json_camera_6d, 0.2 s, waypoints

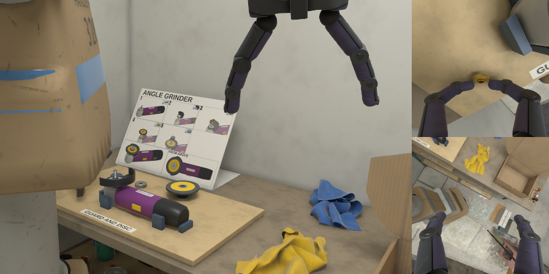R 101 -43 471, 14 82 56, 98 -4 -18, 126, tips 0 -74 146, 0 74 147. L -369 163 1260, -12 96 24, 33 27 -90, 22, tips 0 21 130, 0 -18 131. Base. Camera 1316, 4 -96 -27
{"right": {"position": [0.101, -0.043, 0.471], "rotation": [0.127, -0.572, 0.811, 0.982, -0.041, -0.183], "gripper": 0.126, "thumb": [0.000, -0.074, 0.146], "index": [0.000, 0.074, 0.147]}, "left": {"position": [-0.369, 0.163, 1.260], "rotation": [0.935, 0.026, 0.354, 0.334, 0.266, -0.904], "gripper": 0.022, "thumb": [0.000, 0.021, 0.130], "index": [0.000, -0.018, 0.131]}, "base": [0.000, 0.000, 0.000]}

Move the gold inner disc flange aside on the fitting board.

{"right": {"position": [0.101, -0.043, 0.472], "rotation": [0.127, -0.572, 0.811, 0.982, -0.042, -0.183], "gripper": 0.126, "thumb": [0.000, -0.074, 0.146], "index": [0.000, 0.074, 0.147]}, "left": {"position": [-0.366, 0.167, 1.262], "rotation": [0.935, 0.026, 0.353, 0.334, 0.267, -0.904], "gripper": 0.008, "thumb": [0.000, 0.015, 0.127], "index": [0.000, -0.008, 0.126]}, "base": [0.000, 0.000, 0.000]}
